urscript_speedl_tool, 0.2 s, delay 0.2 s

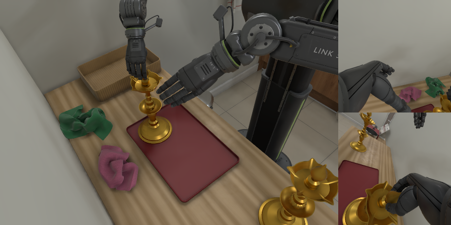R -128 532 660, -1 100 2, 0 2 -100, 27, tips 12 19 104, 18 58 106, 4 59 105, -10 51 102, -23 53 92. L -10 376 426, -43 76 48, 75 0 66, 81, tips 13 10 103, 18 -89 104, 3 -90 105, -11 -90 102, -24 -88 86. Base. Camera 1696, -6 75 66, 100 8 0

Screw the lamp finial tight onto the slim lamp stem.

speedl(in_tool([-0.003, 0.003, -0.004, -0.02, 0.02, 1.91]), a=5) # right
rq_move(219) # right
set_thumb([0.000, 0.000, 0.000]) # right
set_index([0.000, 0.000, 0.000]) # right
set_middle([0.000, 0.000, 0.000]) # right
set_ring([0.000, 0.000, 0.000]) # right
set_little([0.000, 0.000, 0.000]) # right
speedl(in_tool([0.002, 0.000, 0.001, 0.00, 0.00, 0.00]), a=5) # left
rq_move(0) # left
set_thumb([0.000, 0.000, 0.000]) # left
set_index([0.000, 0.000, 0.000]) # left
set_middle([0.000, 0.000, 0.000]) # left
set_ring([0.000, 0.000, 0.000]) # left
set_little([0.000, 0.000, 0.000]) # left
set_base([0.000, 0.000, 0.00])
